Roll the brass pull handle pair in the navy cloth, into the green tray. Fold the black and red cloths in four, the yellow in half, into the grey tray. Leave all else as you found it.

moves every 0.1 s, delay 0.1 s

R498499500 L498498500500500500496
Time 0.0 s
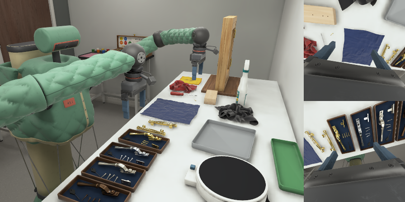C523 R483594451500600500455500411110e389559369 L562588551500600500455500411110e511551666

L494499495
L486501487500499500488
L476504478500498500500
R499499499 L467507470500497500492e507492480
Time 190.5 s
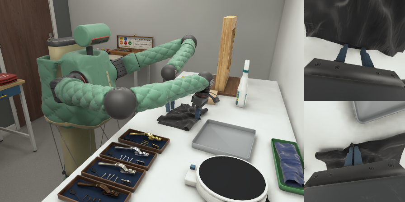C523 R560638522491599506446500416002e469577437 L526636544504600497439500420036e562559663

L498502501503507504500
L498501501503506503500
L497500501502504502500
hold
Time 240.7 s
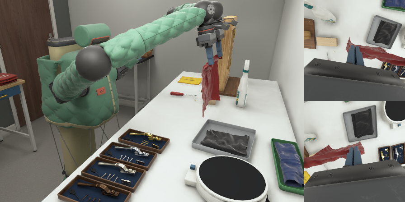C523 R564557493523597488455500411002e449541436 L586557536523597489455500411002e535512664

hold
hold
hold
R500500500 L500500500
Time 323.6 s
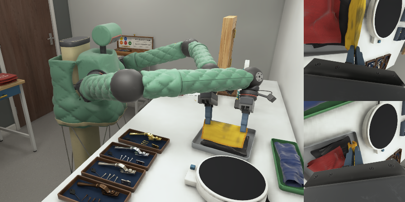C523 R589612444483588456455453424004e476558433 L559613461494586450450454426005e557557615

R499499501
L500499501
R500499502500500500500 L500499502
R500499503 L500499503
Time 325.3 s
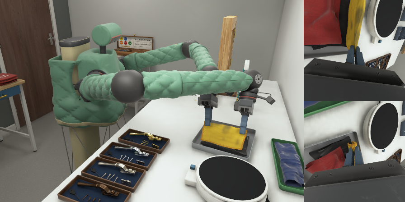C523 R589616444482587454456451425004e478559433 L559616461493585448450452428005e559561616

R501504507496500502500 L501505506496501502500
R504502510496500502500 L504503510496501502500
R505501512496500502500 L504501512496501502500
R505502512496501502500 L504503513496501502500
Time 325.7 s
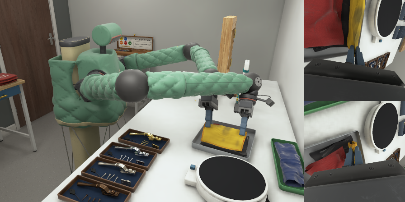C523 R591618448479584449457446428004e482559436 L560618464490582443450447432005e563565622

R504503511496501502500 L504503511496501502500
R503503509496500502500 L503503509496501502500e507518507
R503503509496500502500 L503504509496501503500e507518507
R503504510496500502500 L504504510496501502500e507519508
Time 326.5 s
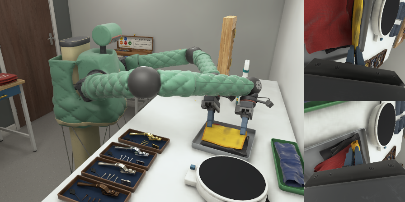C523 R594623455474576441460436434004e491558442 L564623471483575436452437439005e568574633

R503506508497501501500 L503506509497501501500
R503506508497500501500 L502506509497501501500
R502506508497500501500 L502506508497501501500
R501505507498500501500 L502505506
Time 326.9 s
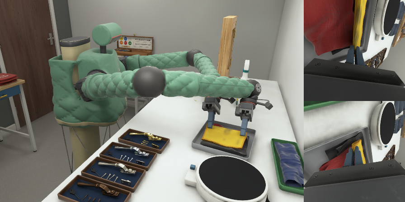C523 R596626458473574438460433437004e495559445 L566626474482572433452434442005e570579638

R501504505 L501504504499500501500
hold
L499499502
hold
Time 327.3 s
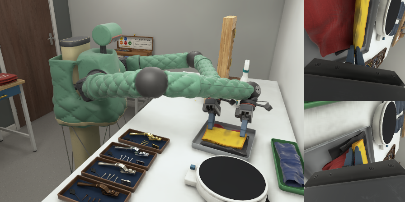C523 R596628459472573438461432438004e496560446 L566628475481572433452433442005e570581639

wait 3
L498498501
R499497501 L498497501
L498497501
hold
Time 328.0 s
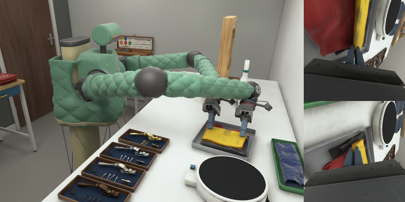C523 R596627459472573438461432438004e496560446 L566627475481572433452434442005e570581639

hold
hold
R500498501499500500510 L499498501500500500510
R499498502499500500512 L499498501499500500512
R499498502
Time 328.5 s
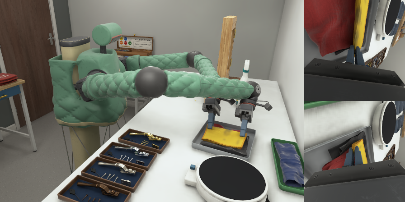C523 R596627459472573437461432438016e496560446 L566627475481572433452433442011e570581639

R499498501500500500506 L500499501499500500512
L499498501500500500500
hold
R500497503 L500497503
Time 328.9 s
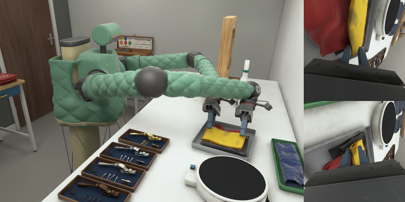C523 R596627459472573438461432438022e496560446 L566627475481571433453433443023e571581639

R501495505 L502495505
R504489510 L504489510
R505483514500500500503e514496515 L505483514500500500503e502499507
R506480515e513487518 L506480515501500500500
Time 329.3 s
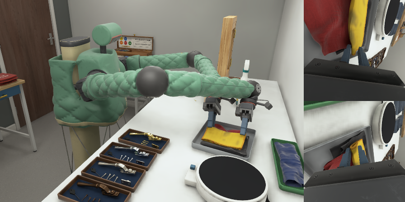C523 R598624462472573438461432438022e498558448 L568624478481571433453433443023e571580642

R505480514502500499505e511483518 L505481514502499499505
R504480512504500498500e506489511 L504482512504499497500
R502482511506500497503e502497504 L502482511506499496503
R501482510507500496500 L501482509507498496500
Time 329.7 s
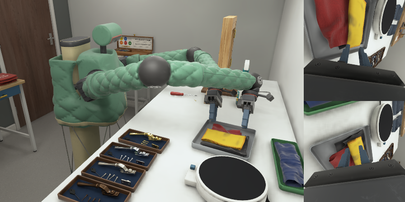C523 R600618467474576440460435435030e498551451 L570618483483574435451437440031e570572645

R501482509508499496505 L500481509507498496505
R500481509508499495500 L499480510508498496500
R499480508508499495505 L498480510508498496505
R498480508508500495500 L497480509509498495500
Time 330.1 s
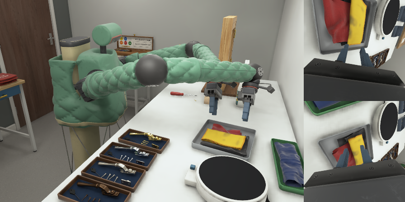C523 R600610470480584450457447427040e494550449 L570610487490583444450448431041e567561644

R498480507509500495503 L496480509509498495503
R498483506508499496500 L496483507508498496500e490479488
R498488504506499497500 L496488505506498497500e493487489
R499493504503500498500 L497493503e497497491
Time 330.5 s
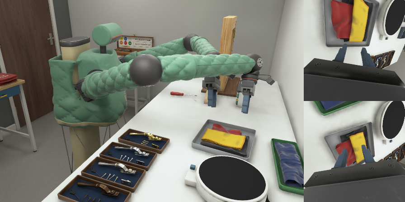C523 R600604472485590459455457422043e490549446 L569604489496588453449458425044e562550641

R499497502 L499497502501500499500
hold
hold
hold
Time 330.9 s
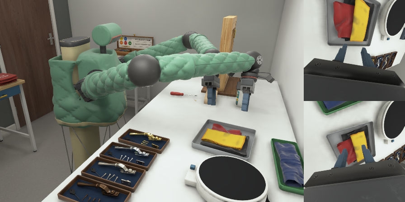C523 R600603473486591461454459421043e490549446 L568603489497589455449460424044e562549641

hold
L498498501
R498498501
hold
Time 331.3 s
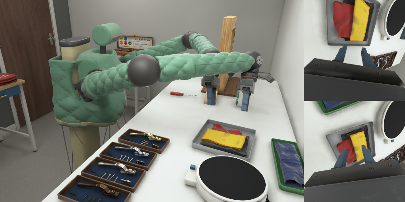C523 R599603472486591461454459421043e490549446 L568603489497589455449460424044e562549641

hold
hold
R494496503501499499504 L497496511501499500504
R489494504503499499512 L495494521503499499512
R481491506505498498500 L493491534504498499500
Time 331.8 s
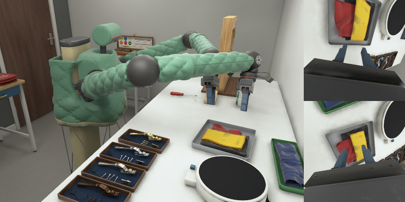C523 R597602473487592463454461420055e487550444 L567602494498590457450462422056e561547644

R477489509506497498512e486502489 L492490542506497499509e498488525
R474489510506497498500 L492489547506496499500e496484528
R473490511506497498507 L492490546506496499507e495485527
R473492510506497498500 L493491546506496499500
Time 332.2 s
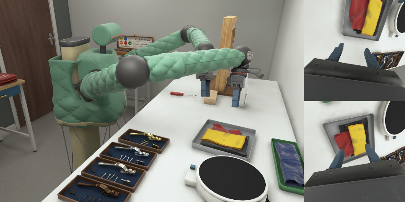C523 R586599477492595471457470415070e478549437 L564599513502593464454469417071e559539657

R474491510506497499507 L493492546507496499506
R474491512505497499500 L492492547507496499500
R473492513505497499505 L492492547506497499506e494491529
R472492514505497498500 L493492547506497500500e493491529
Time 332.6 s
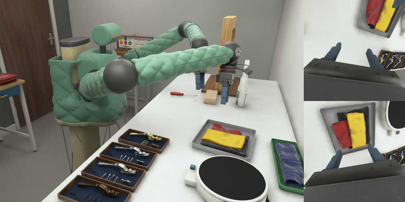C523 R575596481495597478461477411082e469551432 L561596532505596473458478412083e556533672

R472492515505497499506 L492493547506496500505e493493530
R472493515505497499500 L492494546505496500500e494496530
R472495516505497499504 L493494547505496500505e493497531
R470495517505497499500 L494494548505496500500e492497531
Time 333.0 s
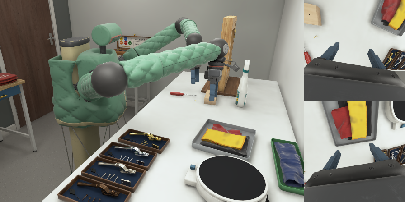C523 R563594487498599484464485408092e461553427 L558594551507598480463484408093e551529686

R470495518505496500505 L493495548505496500505e491498531
R470494518505496500500 L493494546505496500500e491499531
R470494519505497500504 L493495548505496500504e491501532
R469495519504497500500 L493495547505496500500e490502532
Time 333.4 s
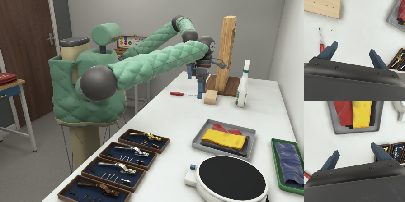C523 R551592494499600491469491405101e453555424 L555592570508599487468490406102e546527701

R468496520504496500504 L493496548505496501503e489503532
R468496520504496500500 L494496548505496501500e488504533
R469495521504496500503 L494496546504496501504e488505532
R468496522504497500500 L494497547504496501500e488506533
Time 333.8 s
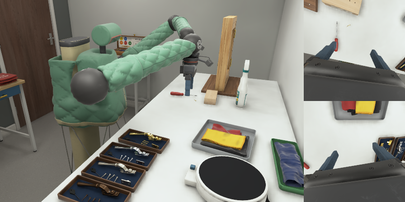C523 R540591501500600496474496404108e447557421 L553591587507599493473495404109e539528717

R469497522504497500500 L494497545504496501500e488507532
R473497518503497500500 L495498538503497500500e489507526
R480499513502497501500 L496498528503498500500
R489499507 L498498514
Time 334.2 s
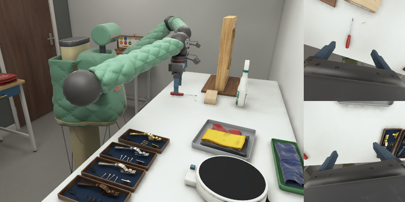C523 R529590508500600500478500402108e442558420 L551591603507600497478499403109e533530729

L499499505
hold
hold
hold
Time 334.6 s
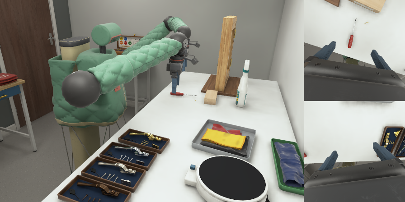C523 R528591509500600500478500402108e442558420 L551591604507600499478500403109e533530730

L499498502
R499498503 L500498502
R500498503 L500499502
L500499502
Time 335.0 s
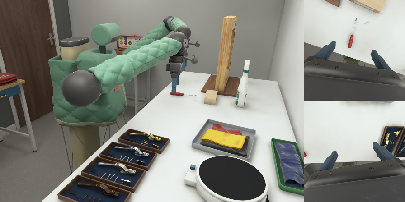C523 R528591509500600500479500402108e443558420 L551590604507600499478500403109e533530730

hold
hold
hold
hold
